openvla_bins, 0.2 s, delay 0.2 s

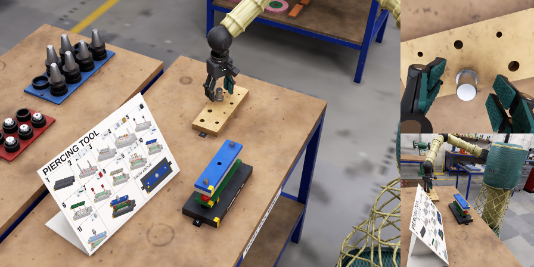R 70 -155 2098, 1 73 69, -85 36 -37, 69. Base. Camera 1387, 0 -73 -68

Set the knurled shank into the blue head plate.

128 127 128 128 128 128 30 128 128 128
